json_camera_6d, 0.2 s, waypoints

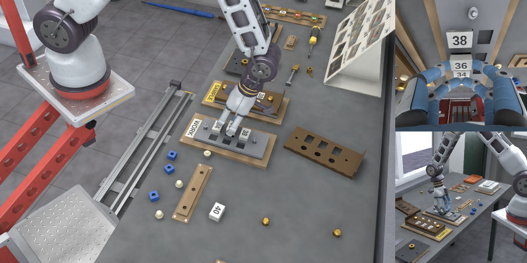R 87 -26 1094, -30 57 77, -37 67 -64, 35, tips 18 -25 146, 18 26 146, -18 9 141, -18 -8 141. Base. Camera 830, 1 -69 -72
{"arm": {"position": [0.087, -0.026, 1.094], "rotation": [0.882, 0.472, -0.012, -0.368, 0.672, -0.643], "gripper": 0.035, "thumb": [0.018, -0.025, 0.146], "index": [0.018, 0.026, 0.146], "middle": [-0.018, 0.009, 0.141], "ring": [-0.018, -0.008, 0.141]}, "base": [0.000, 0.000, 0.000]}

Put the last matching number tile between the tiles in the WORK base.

{"arm": {"position": [0.087, -0.025, 1.097], "rotation": [0.847, 0.531, 0.031, -0.375, 0.637, -0.674], "gripper": 0.020, "thumb": [0.018, -0.011, 0.142], "index": [0.018, 0.007, 0.141], "middle": [-0.018, 0.008, 0.141], "ring": [-0.018, -0.008, 0.141]}, "base": [0.000, 0.000, 0.000]}
